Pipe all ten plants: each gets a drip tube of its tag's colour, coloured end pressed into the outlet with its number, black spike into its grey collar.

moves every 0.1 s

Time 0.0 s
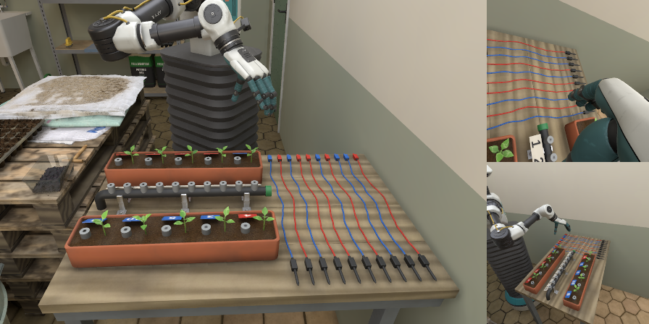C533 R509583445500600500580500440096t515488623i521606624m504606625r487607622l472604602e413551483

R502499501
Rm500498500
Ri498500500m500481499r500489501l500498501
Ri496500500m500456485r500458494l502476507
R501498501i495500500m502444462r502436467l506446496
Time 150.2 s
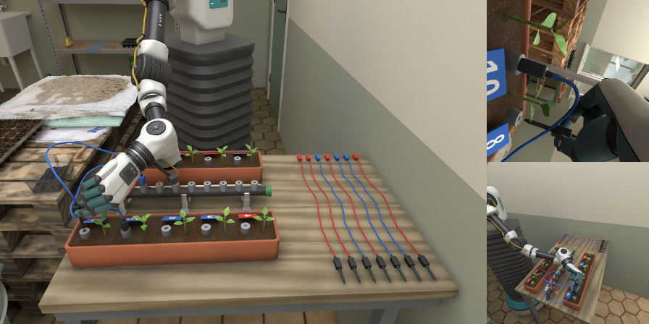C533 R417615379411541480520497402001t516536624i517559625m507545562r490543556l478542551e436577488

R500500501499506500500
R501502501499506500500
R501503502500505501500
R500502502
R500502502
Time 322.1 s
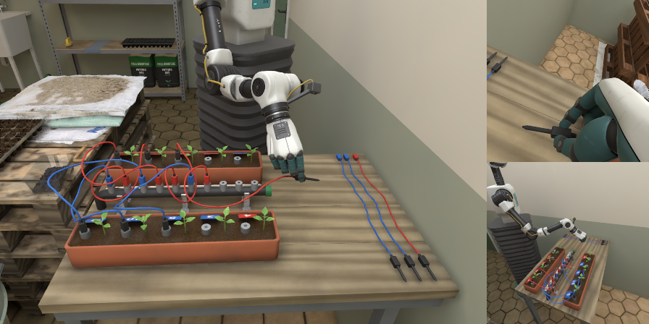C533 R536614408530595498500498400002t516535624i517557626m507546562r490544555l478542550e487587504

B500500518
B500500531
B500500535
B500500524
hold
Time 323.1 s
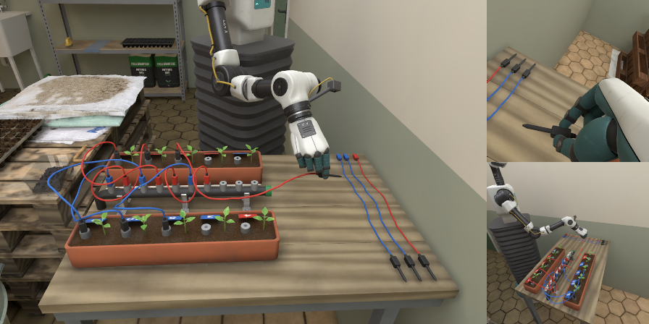C533 R551614411530595500509498400002t517535624i517558626m507546562r490544556l478542551e494587503

R498496499499500502500
R495493496499500506500
R489488492498500511500
R483484488497501516500
R476479484496501521500
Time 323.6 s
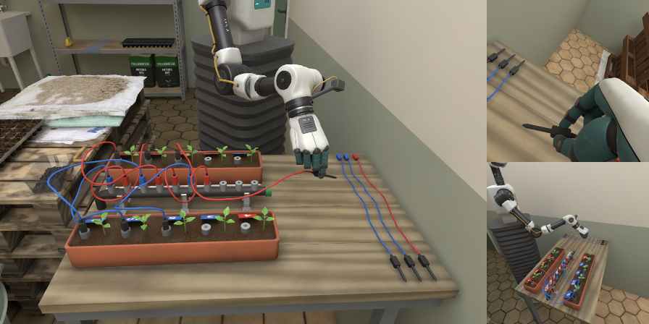C533 R546610407516599498509496400002t517535624i517558626m507546562r490544556l478542551e496585500

R472476481496501524500t503517494i502483493m500499501
R469475480496501525500t503516495i501485494
R468476480495501525500
R467478480495501526500
R466481479496501526500t501517494i503483494
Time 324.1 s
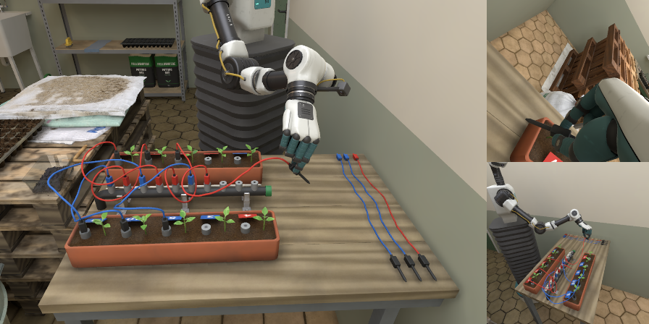C533 R528599396473596490510492401001t519535624i516558625m507545563r490544556l478542551e502577492

R466485479497501526500t501520492i504480492
R466490479496501525500t500524491i504477490
R470498481496501524500t501526489i503473487
R474506484496500523500t503529487i501470484
R480517490497499522500t505532485i504467482
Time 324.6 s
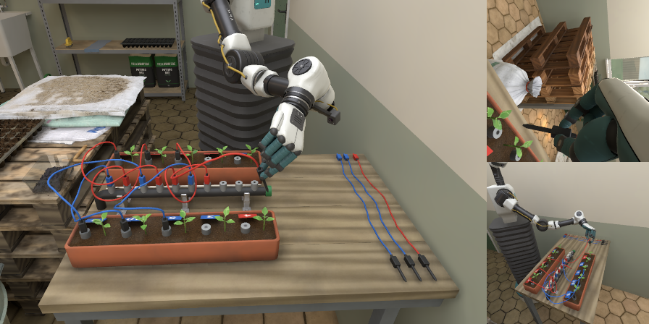C533 R511596384435574486512491401000t516536624i516557626m507545563r490544556l478542551e504571486

R485527495498497521500i506468483
R492533500499496517500t504529486i506471485
R496534502499496513500t502522491i504478490m500501499
R498527503500497508500t501514495i502485494l500500499
R499519502500498504500
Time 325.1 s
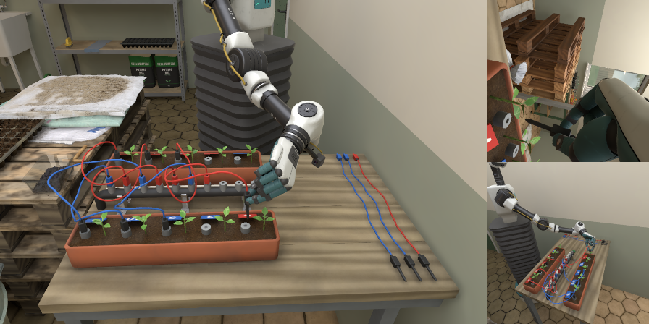C533 R506611383417553481519494402001t518536624i516558626m507546562r490544556l478542551e506570486

R500510502
R500505502i503484494
hold
hold
hold
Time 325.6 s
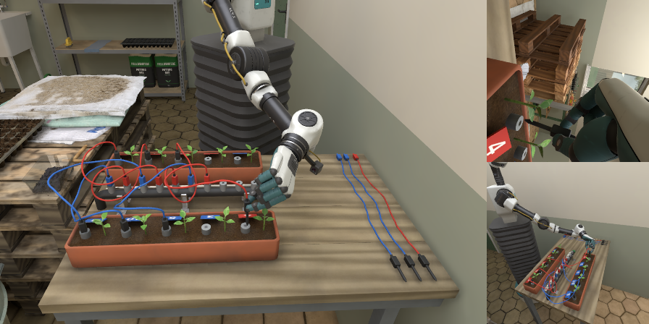C533 R506615383417552480520494402001t518535624i516558626m507546562r490544556l478542550e507569485

hold
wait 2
R499497502
Rt499515495l500500501
hold
hold
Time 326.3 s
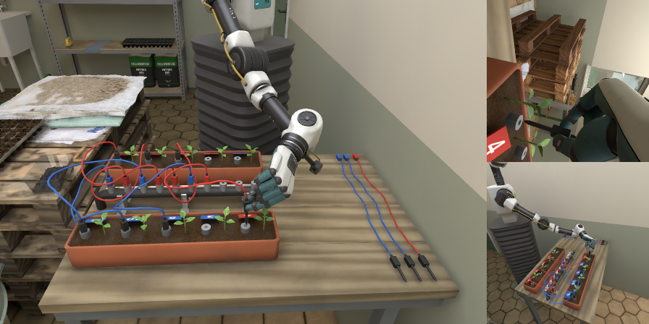C533 R505615383417552480520494402002t517535624i516558626m507546562r490544556l478542551e506569485

R500499502502497502500
R500500502505494503500
R499501503505493504500
R499502502504495503500
R499504502502497501500
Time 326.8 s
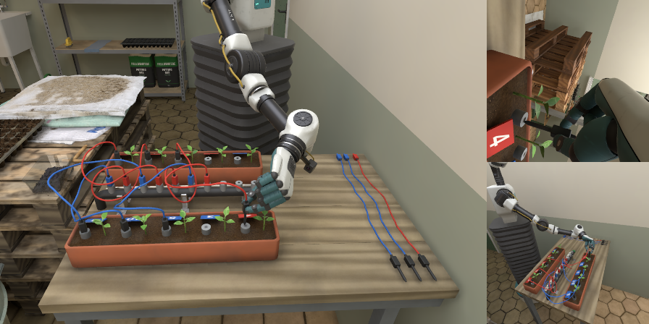C533 R505616383417550476528502404002t517535624i516558626m507546562r490544556l478542551e505571487

R500502502
R500502502
R500499502
hold
hold
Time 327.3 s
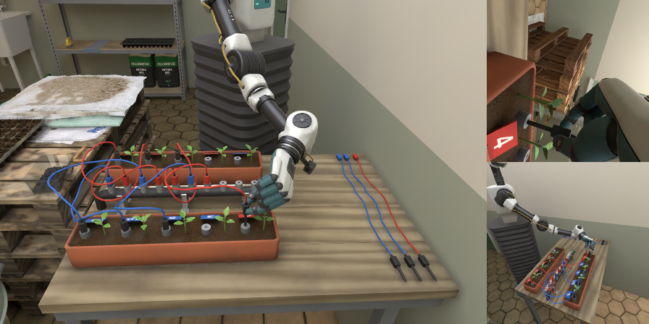C533 R505617383417550476529502404002t517535624i516558626m507546562r490544556l478542551e504571487

R500501502500499500500
R500504502500497500500
R499506503500496501500
R499506503500496501500
R499505502500496500500
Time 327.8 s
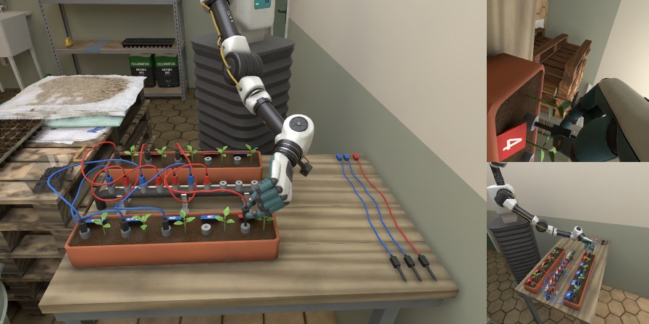C533 R505620383418550471534502406002t517535624i516558626m507546562r490544556l478542551e503573488

R499506502500496500500
R499508503500497500500t501518493i503480492m500499501
R499508502500497500500t501521492i504477490
R499506502t502525490i505475488
Rt502528487i505472486
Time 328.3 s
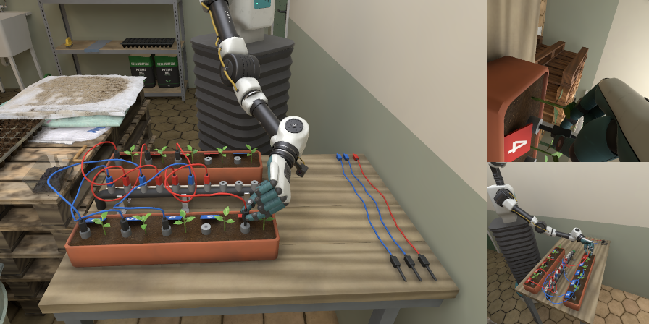C533 R505622383420550467538500408001t516535624i516557625m507545563r490544556l478542551e501575489

R500506502t503531485i506470484
Rt503533484i506469483
R500506502
Rt503529486i506472485
R500503501502499500500t501514495i502486495
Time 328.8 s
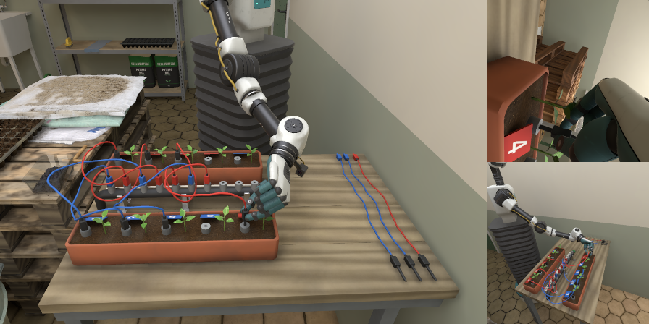C533 R505622383420550467538500408001t516535624i516557625m507545563r490544556l478542551e501575489

R500499501502499498500t500499500i500501500
R498496501504499492500t500498500i500503500
R497495500508498485500t500496500i499505500
R496494500511497478500
R496492500513496473500
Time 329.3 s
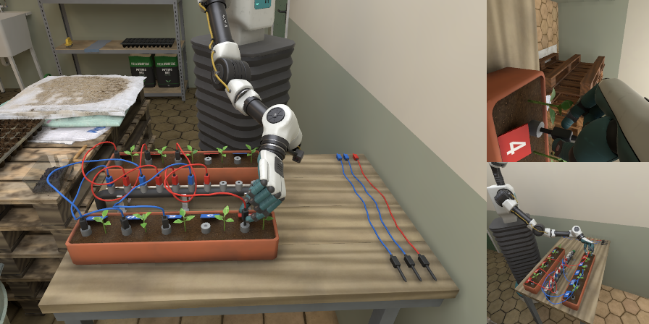C533 R504622383437572472542502409008t516530624i515561625m507545563r490544556l478542551e494579491

R495490500514496471500
R495489500514496471500t500501500m500500502r500499502l500499501
R496488500514496471500t499501500m500501504r500498505l501497503
R496488500514497472500m500499504r500499504l500499504
R496488499513497474500m500499507r500498506l501499503
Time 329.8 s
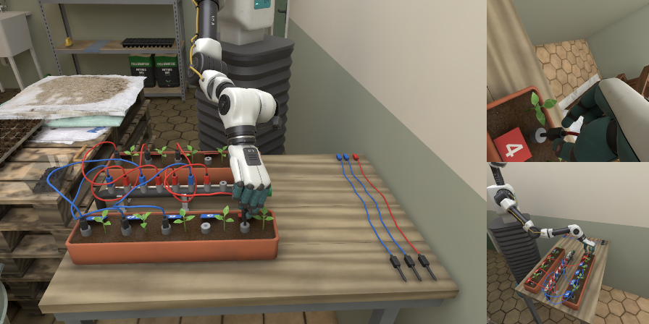C533 R503618383481598491549501413008t515531624i515562625m507544567r490542560l478540554e477575485

R497489499511497477500r500500504l501499505
R498492501508498484500m499501504r500500502
Rm499500502r500500502l500500504
R500498502m500500502l500500502
Rm500500502
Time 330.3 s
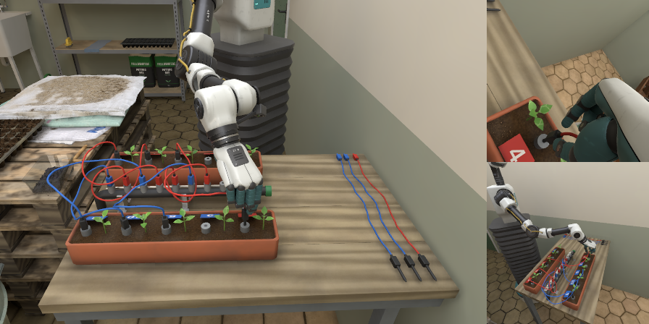C533 R503616382499600500551500414007t515531624i515562625m506544573r490541564l478539559e470570480

Rm500500502r500499501
Rr500499501
hold
R500499502r500500501
hold
R500499502
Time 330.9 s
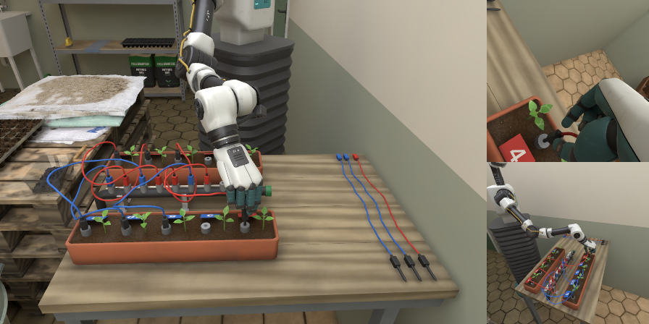C533 R503617382499600500551500414007t515531624i515562625m506544574r490540566l479539560e470570480

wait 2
Rt500505500i501495500
hold
R499497502i501495500
Rt500501500i500498500
R499498502t500509497i501491497m500500499r500500499l500500499
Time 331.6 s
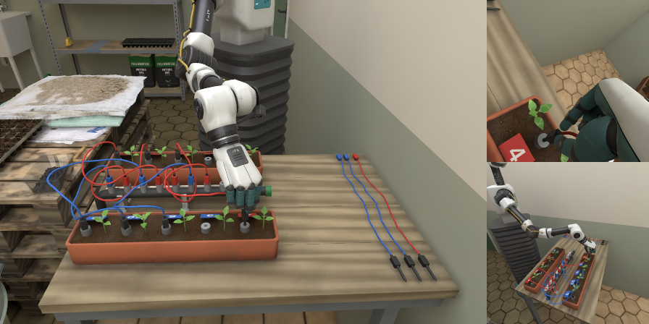C533 R503616382499600500551500414000t515536624i516557626m506544574r490540566l479539560e470570481

R500500502t500502500i500499500m500499500r499500500l501500500
R500501502t501511496i502489496m500500499r500500499l500500499
R500502502t502521491i504479490m500500497r500500497l501501498
R500505502t503525488i505475487m500500497l501500497
R500509503t503527487i505473485m500500497r500500497l501501497
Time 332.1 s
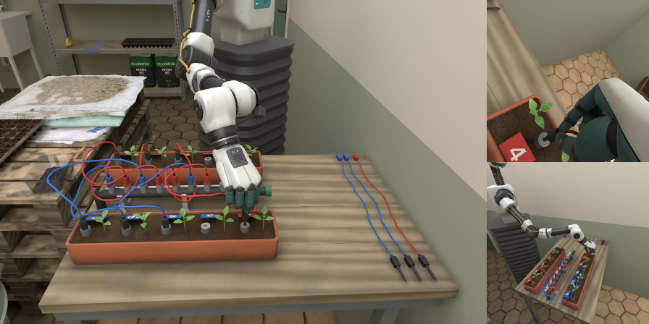C533 R503617383499600499551500414000t516539623i517553625m506544572r490540563l479539557e470570481

R500513503t503527487m500500497r500500497
R499517503m500500497l500500498
R499518503t502525488i505474486m500500497r500500497l500500498
R500514503t502523489i505476488m500500497l500500498
R499511503t502522490i504478489m500500497r500501497l500501498
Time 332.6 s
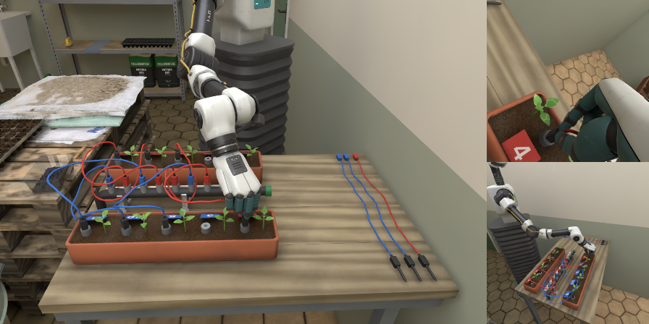C533 R503622383500600499551499414000t516540623i517553624m506544567r490540559l479540554e471571481

R499511503t501520491i504479490m500500497l500501498
Rt501520492i504480491m500500497r500501498l500501498
hold
Rm500501498r499501499l500501499
Rt501519492i503481491r499501499
Rt501518493i503482492
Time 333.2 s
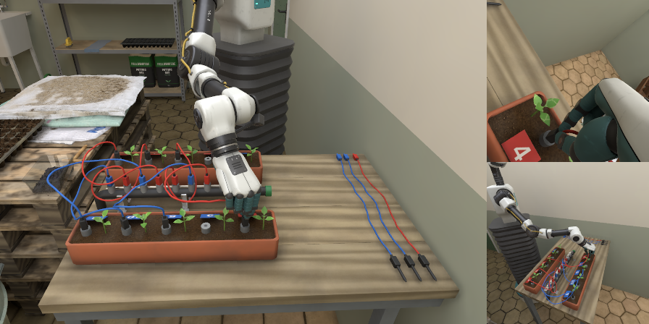C533 R503622383500600498551498414000t516539623i517553625m506545563r490542557l478542551e471570481

R499510503t500512496i502488495m500500502r500500502l500499501
R500508504t498500499i498500499m500499506r500499506l501498505
R501505504501500501500t497492501i496509501m500497509r500499505
R500500502t498491501i497511501m500499509r500497505l501499506
R500491502t498491501i497512501m500500505r500498504l500499504
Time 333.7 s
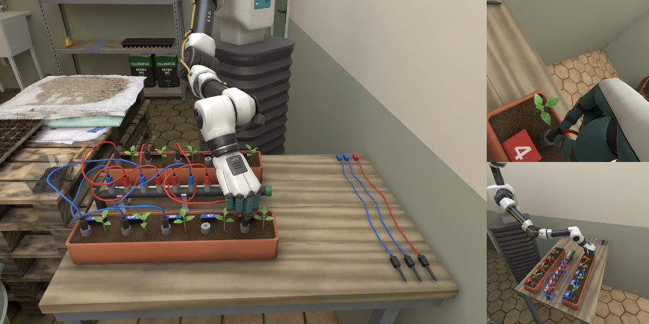C533 R502622383499600499551499414002t515533624i516559625m506542571r490540562l479540556e471571481

R502480502499499500500t499496501i498509501
R504470504499498500500t500499500i500502500m500500501l500500502
R506467508501496500500i500499500r500501501
R512470514504494499500r500501501
R518478521506492499500
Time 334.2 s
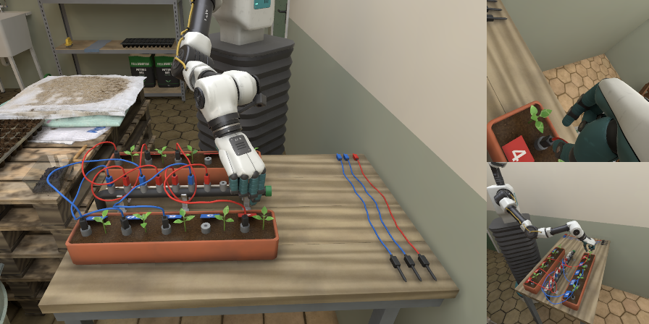C533 R505610385500600501556501417009t515530624i515565625m506543574r490540566l478539560e467569481

R526486529507490498500i500499500
R532493535508488498500
R535498539509487497500
R536499540509487497500
R537501541509487497500
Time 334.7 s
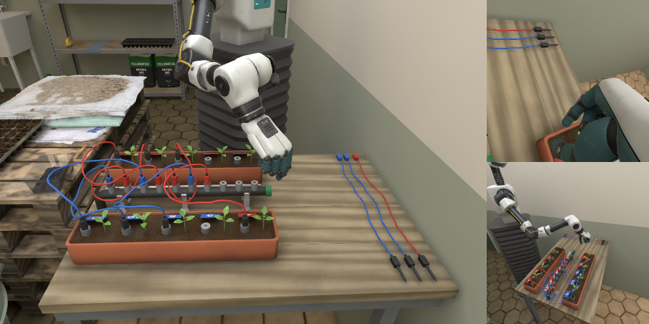C533 R521607403502599515572509431009t515530624i515564626m506543574r490540566l479539560e469573483

R537502541508487497500
R536506541508487496500
R536511541508488496500
R535515540508488496500
R535517539507488496500
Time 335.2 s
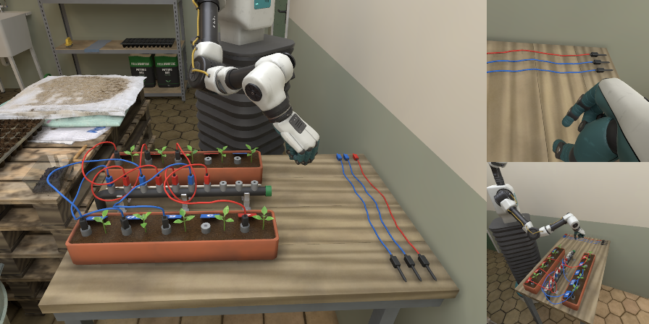C533 R540612424503596529586513450009t515530624i515564626m506543574r490540566l479539560e479579489

R534518539507488496500
R534519539507489496500
R534520539507489495500
R534519539506489495500
R534519538506490496500
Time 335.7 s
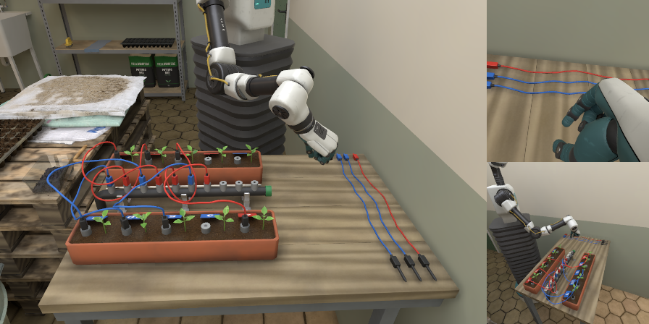C533 R557622445503591541595510470009t515530624i515564626m506543574r490540566l479539560e491585497

R534519538506490496500
R534519539506490496500
R534519539505490495500
R533518538504491495500
R532518537504491496500
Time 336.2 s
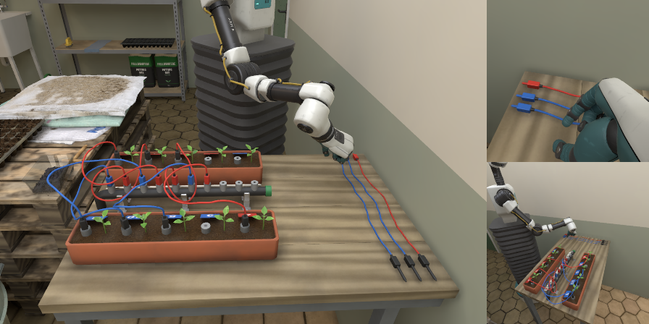C533 R575633464501586551599505489009t515530624i515564626m506543574r490540566l479539560e505586506

R529516534503492497500
R526514529502493497500
R518509521501495497500
R511505514501497498500
R504502507
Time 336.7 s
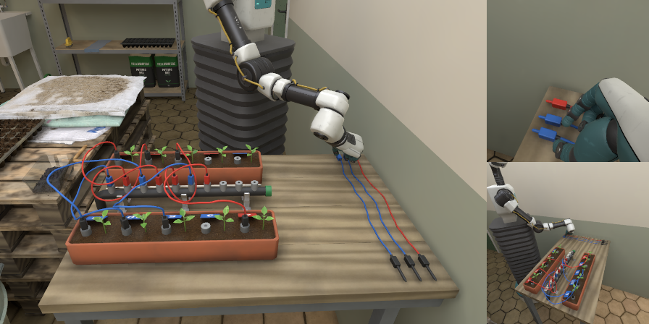C533 R586640477499584554600501500009t515530624i515564626m506543574r490540566l479539560e514584510

hold
hold
R500503504501500500500
R501508507502499500500
R501511510503499500500
